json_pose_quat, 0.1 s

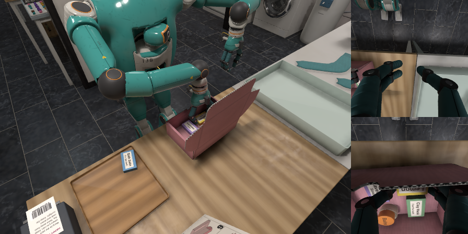R 444 30 822, 15 2 -99, -5 100 2, 62, tips 0 -34 146, 12 45 147, -12 44 147. L 352 277 934, 6 0 -100, 0 100 0, 29, tips 0 24 146, 12 -23 147, -12 -23 147. Base. Camera 850 -384 1480, -54 37 -75, 58 81 -2
{"right": {"position": [0.444, 0.030, 0.822], "rotation": [0.074, -0.023, 0.997, 0.010], "gripper": 0.062, "thumb": [0.000, -0.034, 0.146], "index": [0.012, 0.045, 0.147], "middle": [-0.012, 0.044, 0.147]}, "left": {"position": [0.352, 0.277, 0.934], "rotation": [0.032, -0.001, 0.999, 0.000], "gripper": 0.029, "thumb": [0.000, 0.024, 0.146], "index": [0.012, -0.023, 0.147], "middle": [-0.012, -0.023, 0.147]}, "base": [0.000, 0.000, 0.000]}

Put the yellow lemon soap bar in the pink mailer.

{"right": {"rotation": [0.074, -0.023, 0.997, 0.009], "gripper": 0.065, "thumb": [0.000, -0.036, 0.146], "index": [0.012, 0.048, 0.147], "middle": [-0.012, 0.047, 0.147]}, "left": {"middle": [-0.012, -0.022, 0.147]}}
